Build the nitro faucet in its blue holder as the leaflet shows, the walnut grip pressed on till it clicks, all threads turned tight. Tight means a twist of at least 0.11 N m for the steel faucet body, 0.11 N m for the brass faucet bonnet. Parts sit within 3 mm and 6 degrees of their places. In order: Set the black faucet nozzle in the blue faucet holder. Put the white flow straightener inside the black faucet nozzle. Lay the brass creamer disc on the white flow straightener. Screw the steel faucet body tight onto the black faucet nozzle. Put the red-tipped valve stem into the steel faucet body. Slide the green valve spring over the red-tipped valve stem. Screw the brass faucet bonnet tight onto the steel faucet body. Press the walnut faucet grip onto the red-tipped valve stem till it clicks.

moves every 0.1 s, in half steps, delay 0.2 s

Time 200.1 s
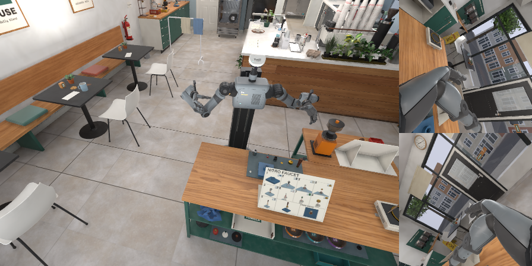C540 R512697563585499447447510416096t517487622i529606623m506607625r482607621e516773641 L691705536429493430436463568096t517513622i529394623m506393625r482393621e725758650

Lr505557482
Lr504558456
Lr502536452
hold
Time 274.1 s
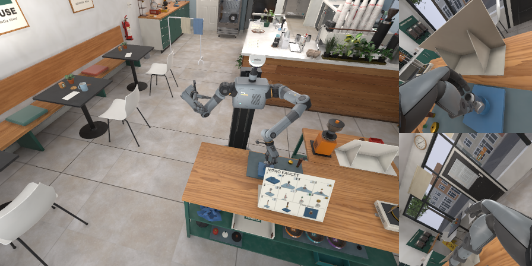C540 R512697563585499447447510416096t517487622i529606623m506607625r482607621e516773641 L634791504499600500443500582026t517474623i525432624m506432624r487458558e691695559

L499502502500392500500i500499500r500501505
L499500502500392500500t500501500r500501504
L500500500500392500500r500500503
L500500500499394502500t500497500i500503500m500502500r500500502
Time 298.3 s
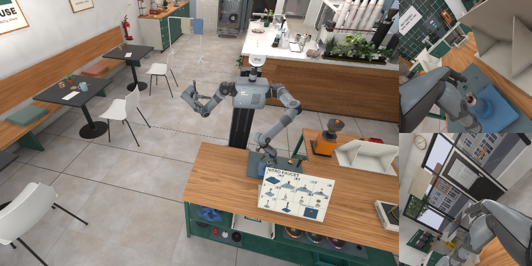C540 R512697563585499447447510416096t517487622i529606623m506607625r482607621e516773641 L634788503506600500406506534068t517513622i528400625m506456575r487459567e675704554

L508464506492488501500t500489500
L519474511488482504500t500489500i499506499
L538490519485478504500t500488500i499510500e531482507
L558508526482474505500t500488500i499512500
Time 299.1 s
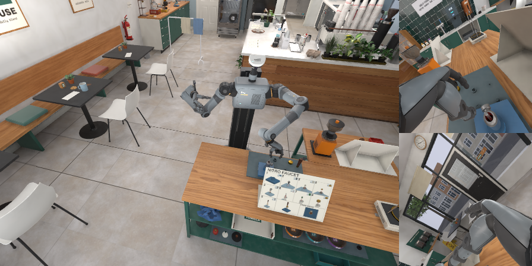C540 R512697563585499447447510416096t517487622i529606623m506607625r482607621e516773641 L648783510504598483401506509027t517484624i526425625m506456575r487459567e687698557

L589538540481474503500t500498500
L589538540481474503500t500497499i499506499m500500499r500500499
L589538540482474505500t500498500i500502500m500501500
L589538540482474505500t500495500i500501500m500500501
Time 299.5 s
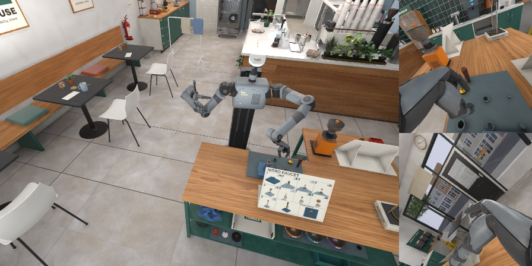C540 R512697563585499447448510416096t517487622i529606623m506607625r482607621e516773641 L668792518506595469401502488017t517478624i525433625m506456575r487459567e702699563

L589538540481474503500t500499500i500499500m500500501
L586538541481474503500t500495499i499505499m500500499
L585536540481474503500t500498500i500499500m500500499r500500501
L578534535481474503500t500496499i500503499r500501500
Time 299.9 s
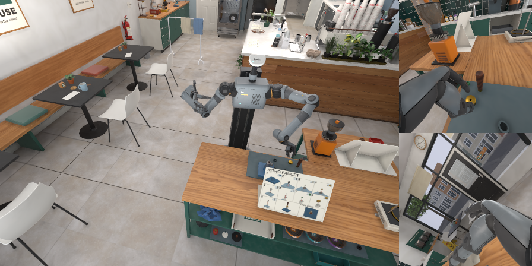C540 R512697563585499447448510416096t517487622i529606623m506607625r482607621e516773641 L688800526510590457405495469012t517474624i525435625m506456575r487459566e714701571

L564528530482474505500t500500501i500497500
L547520523482474505500
L533514516481474503500i500498501
L518510510486480502500
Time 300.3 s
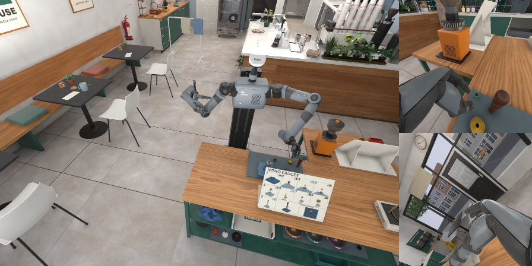C540 R512697563585499447447510416096t517487622i529606623m506607625r482607621e516773641 L704807533517583446414486452009t517472624i525436624m506456574r487460566e722703579

L505504503494490501500
L500500500r500499501
hold
hold
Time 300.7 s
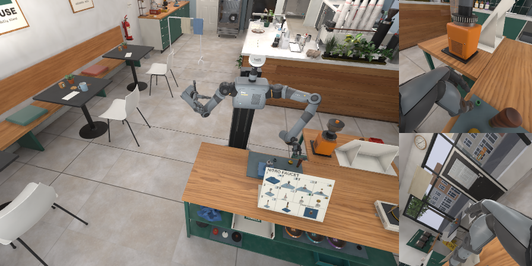C540 R512697563585499447447510416096t517487622i529606623m506607625r482607621e516773641 L707808535522578442420480443010t517472624i525435625m506456574r487460566e724705580

hold
L503508492e491498489
L506520485e487504484
L508528479e487516484
L509532477e491520489
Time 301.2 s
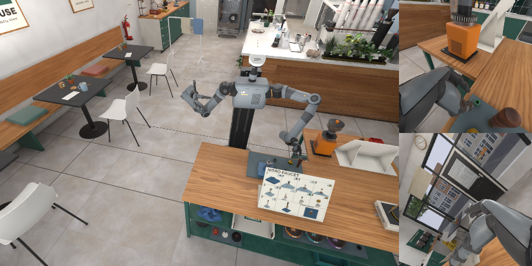C540 R512697563585499447447510416096t517487622i529606623m506607625r482607621e516773641 L708809534522578442420481443010t517473624i525435625m506456574r487459567e723705579

L506528477
L505522482
L505518486
L505516489
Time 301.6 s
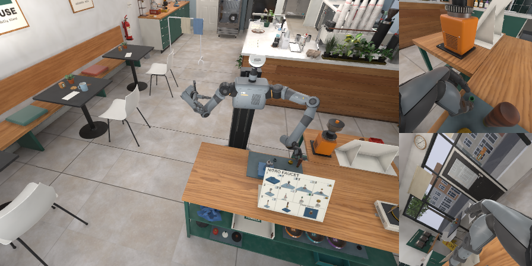C540 R512697563585499447447510416096t517487622i529606623m506607625r482607621e516773641 L709816529522579442420481443010t517473624i525435625m506456574r487459567e720709576

hold
L501502498
Lt500495500i500503500
Lt500493500i500505500
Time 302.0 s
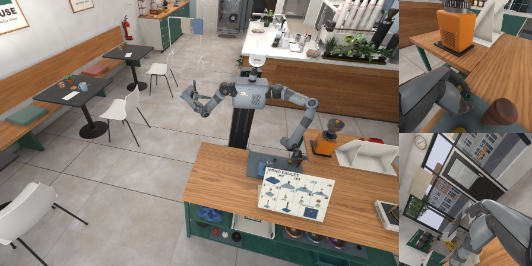C540 R512697563585499447447510416096t517487622i529606623m506607625r482607621e516773641 L710819527522579442420481443010t517473624i525435625m506456574r487459567e719711575

Lt500493500i500505500
Lt500493500i500506500
Lt500497499i500502499
Lt501495498i500505498r500500499
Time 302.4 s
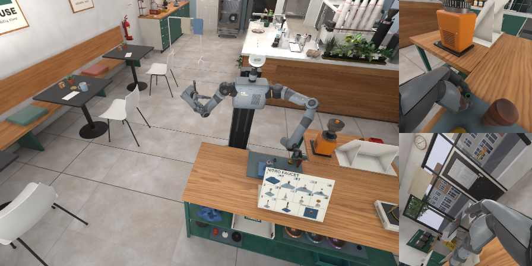C540 R512697563585499447447510416096t517487622i529606623m506607625r482607621e516773641 L710819527522579442420481443002t517466624i525439625m506456574r487459567e719711575

Lt501494498i500506498m500500497r500500497
Lt501494498
Lm500500497r500500497
Lm500500497r500500497
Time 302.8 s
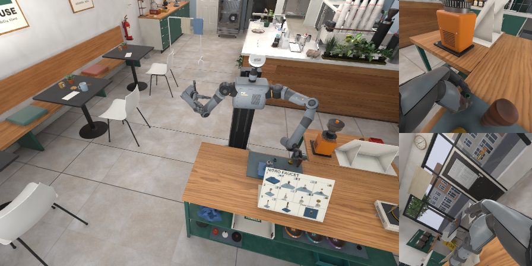C540 R512697563585499447447510416096t517487622i529606623m506607625r482607621e516773641 L710819527522579442420481443000t517465624i525440625m506456573r487459565e719711575

Lm500500497r500500497
L500498500
L498486499500504500500m500500498r500499498
L496474499500508500500
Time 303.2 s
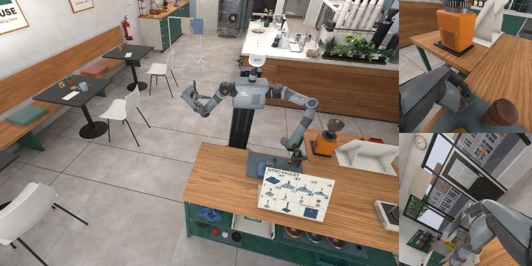C540 R512697563585499447447510416096t517487622i529606623m506607625r482607621e516773641 L710819527522579442420481443000t516464623i525440625m506456569r487459562e719711575

L480464498500516500500
L463458494500522500500
L440456488500524500500
L425458484500524500500
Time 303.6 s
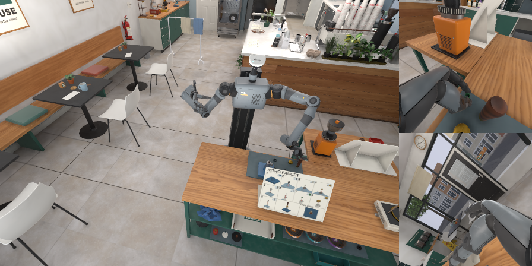C540 R512697563585499447447510416096t517487622i529606623m506607625r482607621e516773641 L707812526517579440415480451000t516464623i525440625m506456567r487458560e721707576

L415462482500524500500
L413462481500524500500
L412462480500526500500e470484474
L413462481498526499500e463484472
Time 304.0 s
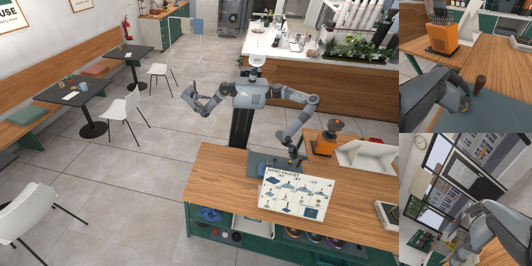C540 R512697563585499447447510416096t517487622i529606623m506607625r482607621e516773641 L690803523505579438408480467000t516464623i525440625m506456567r487458560e719703575

L412462483498524499500
L412462483500524500500
L412460480500526500500
L413462481500526500500
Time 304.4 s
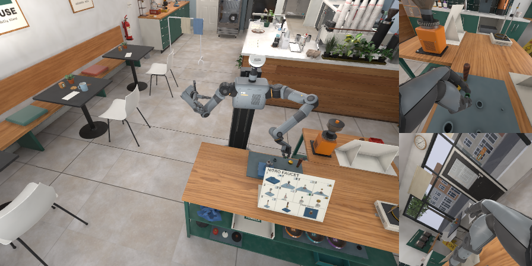C540 R512697563585499447447510416096t517487622i529606623m506607625r482607621e516773641 L670795519494578438403481486000t516464623i525440625m506456567r487458560e711700569

L416464480499524502500
L421466481499524502500
L431470483500526500500
L445474488500526500500t502495499i500507498
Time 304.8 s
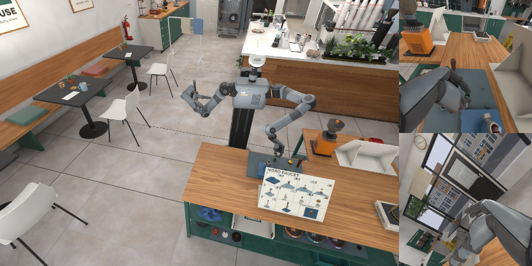C540 R512697563585499447447510416096t517487622i529606623m506607625r482607621e515773641 L649786514480578441402481507000t516464623i525440625m506456567r487458560e702697563

L462482491500526500500
L477488494500524500500
L492494497500514500500
hold
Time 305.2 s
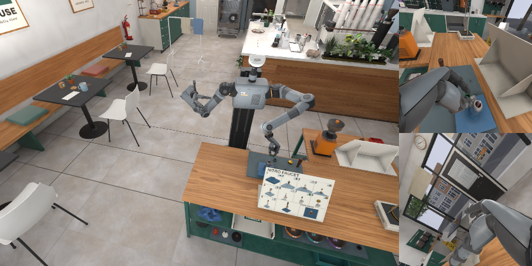C540 R512697563585499447447510416096t517487622i529606623m506607625r482607621e515773641 L639782512471578445405481524000t517465624i525441625m506456567r487458560e700695563

hold
hold
hold
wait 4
L492502490499500502500
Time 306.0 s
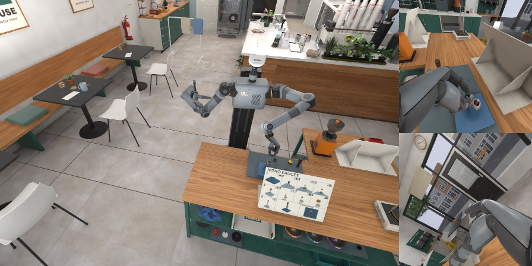C540 R512697563585499447447510416096t517487622i529606623m506607625r482607621e515773641 L639781512469578446406481527000t517465624i525441625m506456567r487458560e701695563

L484502477499500504500
L482504470499500504500e481502489
L482506470498500503500
L487512481
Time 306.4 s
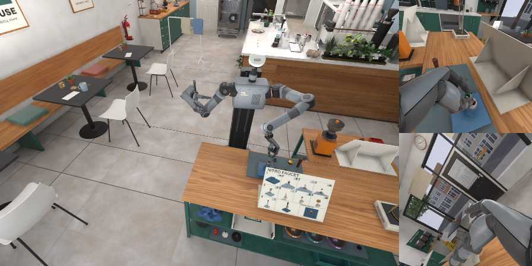C540 R512697563585499447447510416096t517487622i529606623m506607625r482607621e515773641 L636782509467578446406479527000t517465624i525441625m506456567r487458560e700696562

L496516492
L501510498
hold
hold
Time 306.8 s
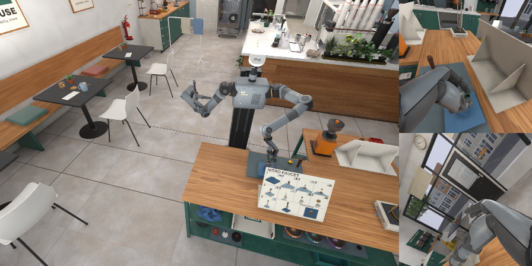C540 R512697563585499447447510416096t517487622i529606623m506607625r482607621e516773641 L634784505466577445406479528000t517465624i525441625m506456567r487458560e696697560

hold
L502500501
L502498501
hold
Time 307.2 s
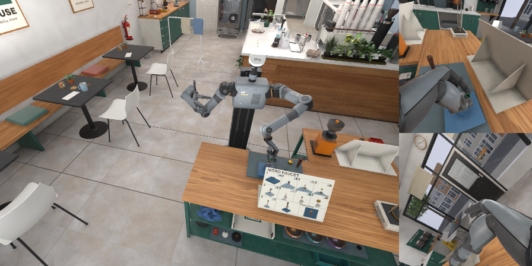C540 R512697563585499447447510416096t517487622i529606623m506607625r482607621e516773641 L634784505466577445406479528000t517466624i525441625m506456567r487458560e696697560

hold
L501502498
hold
L500504500
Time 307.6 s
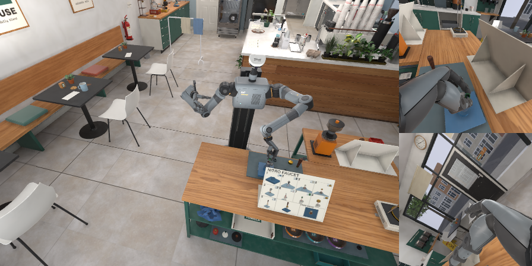C540 R512697563585499447447510416096t517487622i529606623m506607625r482607621e516773641 L634784505466577445406479528000t517466624i525441625m506456567r487458560e696697560

hold
L500504500
hold
hold
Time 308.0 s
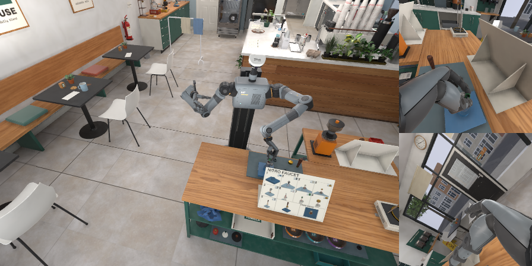C540 R512697563585499447447510416096t517487622i529606623m506607625r482607621e516773641 L634785505466577445406479528000t517465624i525441625m506456567r487458560e696697560

hold
L502512501
L502526501
L500530500
L498524499t501496499i500504499
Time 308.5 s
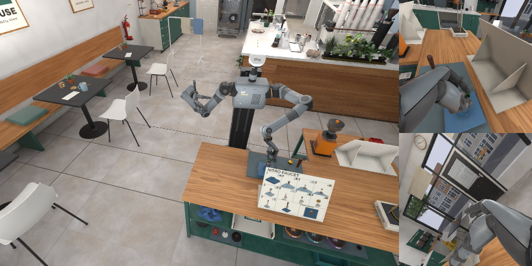C540 R512697563585499447447510416096t517487622i529606623m506607625r482607621e516773641 L634786505466577445406479527000t517465624i525441625m506456567r487458560e696698560

L500514500t500499500i500501500
Lt500501500i500499500
Lt500501500
Lt500502500i500498500
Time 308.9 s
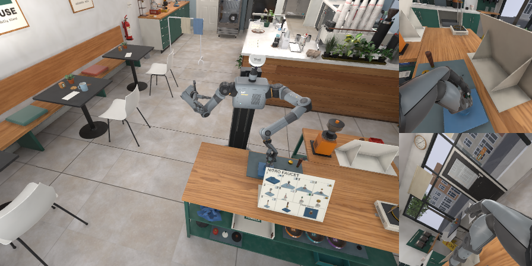C540 R512697563585499447447510416096t517487622i529606623m506607625r482607621e516773641 L634791505466577445406479527001t517466624i525441625m506456567r487458560e695701559

Lt500502500i500497500
Lt501506499i501493500m500500501r500500501
Lt501505499i501492500m500500504r500501504
Lt500503500i501492501m500500505r500501505
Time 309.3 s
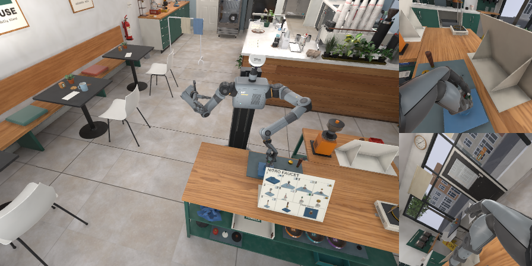C540 R512697563585499447447510416096t517487622i529606623m506607625r482607621e516773641 L634791505466577445406479528004t516469624i525440625m506456567r487458560e695701559

Lm500500505r500501504
Lr500500503
Li500497500m500500502
Lr500500501
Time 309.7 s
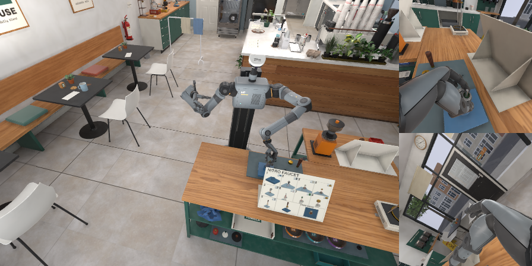C540 R512697563585499447447510416096t517487622i529606623m506607625r482607621e516773641 L634791505466577445406479528011t517473624i525434625m506457573r487460565e695701559

hold
hold
L497502500i500499501
L494502501
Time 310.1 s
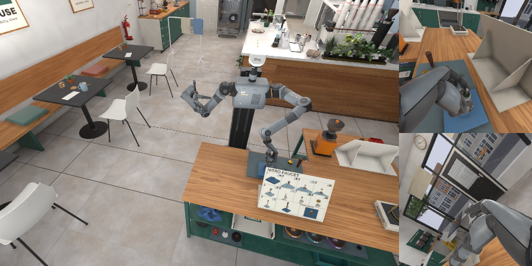C540 R512697563585499447447510416096t517487622i529606623m506607625r482607621e516773641 L634791505467577445406479528012t517473624i525432625m506457574r487460567e695701559

L493502503i500500501
L493500503
L496490502
L497480500
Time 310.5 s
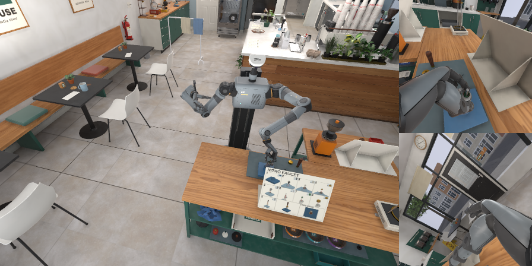C540 R512697563585499447447510416096t517487622i529606623m506607625r482607621e516773641 L634791505467577445406479527012t517473624i525433625m506457574r487460567e694701559

L500474500i500502500
L502478501i500502499
L500486500i500502499
hold
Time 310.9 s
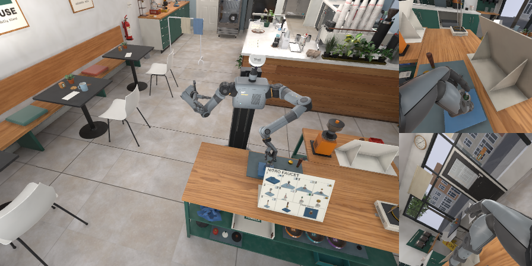C540 R512697563585499447447510416096t517487622i529606623m506607625r482607621e516773641 L633787505466577445406479528012t517473624i525433626m506457574r487460567e695699559

hold
hold
hold
hold
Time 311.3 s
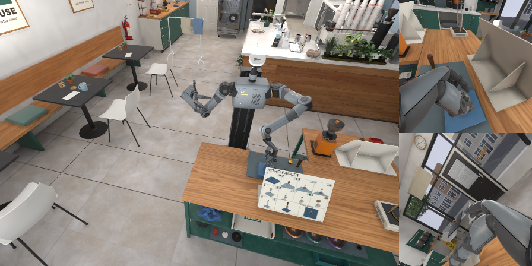C540 R512697563585499447447510416096t517487622i529606623m506607625r482607621e516773641 L633785505466577445406479527011t517473624i525435625m506457574r487460567e695698560

Lt500504501i501494502m500500505
Lt500516502i502482503m500495522
Lt500529500i503468500m500472542
Lt500533497i503468497m500448542
Lt500524496i502479496m500446524
Lm500467505
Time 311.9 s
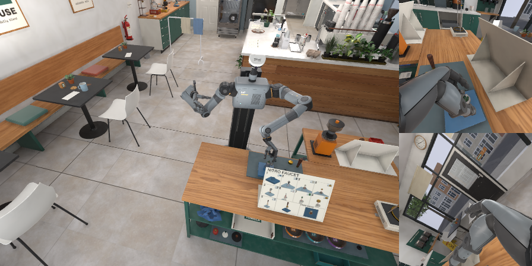C540 R512697563585499447447510416096t517487622i529606623m506607625r482607621e516773641 L633785505466577445406479528040t517489626i527415628m506450601r487460567e695698560

Lm500484500
Lm500493500
Li500499500
L500498500t500491502i499506501m500504500
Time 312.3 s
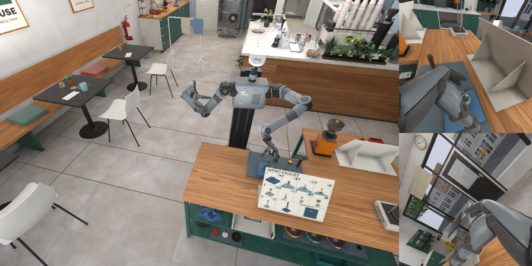C540 R512697563585499447447510416096t517487622i529606623m506607625r482607621e516773641 L633785505466577445406479528096t517512622i529394624m506395625r487460567e695698560

L503488500506498499500t500485502i499511502m500510500
L509480501511494495500t500484501i499510500m500511500
L523486506515492493500t500489500i499506499m500511500
L538498512519492494500t500491500i500503498m500511500
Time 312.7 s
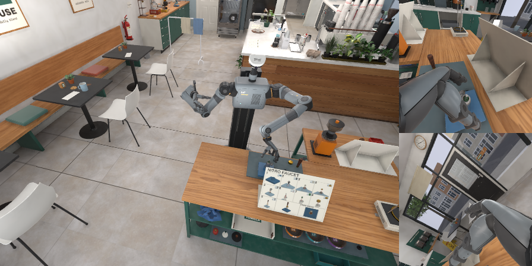C540 R512697563585499447447510416096t517487622i529606623m506607625r482607621e516773641 L633784505467578447406479527087t517504624i528403626m506398625r487460567e695698560

L555514516520490492500t500495500i499506499m500511500
L569528519520490492500i499507500m500505500
L579536523520490492500i500503500m500503500
L583540524520490492500i500499500
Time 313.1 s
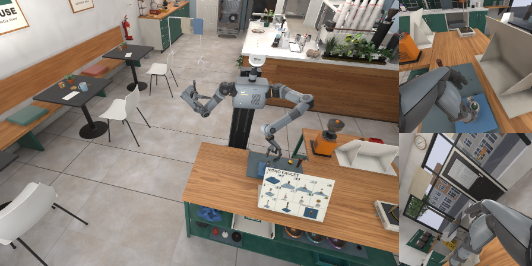C540 R512697563585499447447510416096t517487622i529606623m506607625r482607621e516773641 L641784508475586455403481518063t517491624i527411625m506413625r487460567e699696562

L585542525519490491500t500496500i500500499m500503500r500500499
L585542525519492491500t500499500i500501500m500501500r500501500
L585544525520492492500t500498500i500501500m500502500r500501500e525504517
L583542524520490492500t500502500i500502500m500499500r500500501e523506516
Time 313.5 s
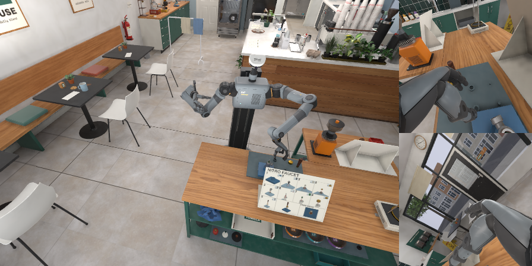C540 R512697563585499447447510416096t517487622i529606623m506607625r482607621e516773641 L660793514483593467401485508058t517490624i527414625m506416625r487460566e707698566

L582540523520490492500
L577538522520490492500m500499500
L565534519519490491500
L553526515519490491500
